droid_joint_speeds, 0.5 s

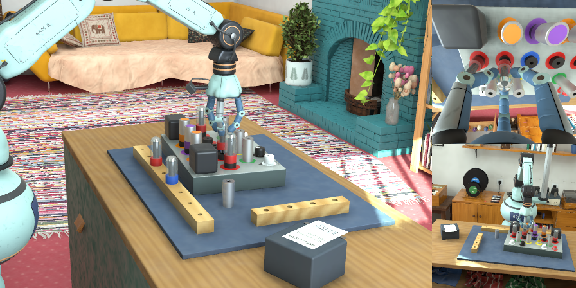R joints -4 41 75 0 59 -51, 598 42 146, 0 0 -100, 57 82 0, 23, tips 0 -19 146, 18 11 146, -16 10 146. Torso joints 311. Base. Camera -72 -1504 646, 37 88 -31, 92 -38 1

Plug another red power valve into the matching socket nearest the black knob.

[0.00, 0.03, 0.02, 0.00, -0.04, 0.00, 0.95, 0.000, 0.000, 0.000, 0.000, 0.000, 0.000, 0.000, 0.000, 0.000, 0.000, 0.000, 0.000, 0.000]
